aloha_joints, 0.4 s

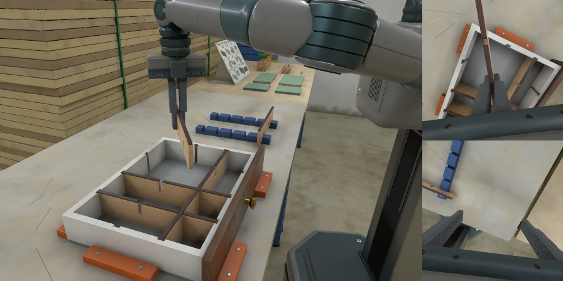R joints 132 63 -103 128 -60 98 -116, 411 -322 243, 0 0 -100, 0 -100 0, 128. L joints 106 39 -98 78 -78 95 -34, 697 299 159, 0 0 -100, -95 -30 0, 8. Torso joints 660. Base. Camera 562 974 426, 7 -91 -42, -100 -9 1
[1.847, 0.679, -1.711, 1.360, -1.370, 1.651, -0.588, 0.06, 2.304, 1.105, -1.794, 2.228, -1.048, 1.717, -2.016, 1.00, 0.660, 0.000, 0.000, 0.000]

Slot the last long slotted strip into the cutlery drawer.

[1.807, 0.757, -1.690, 1.260, -1.429, 1.669, -1.294, 0.00, 2.305, 1.105, -1.794, 2.228, -1.049, 1.717, -2.016, 1.00, 0.660, 0.000, 0.000, 0.000]
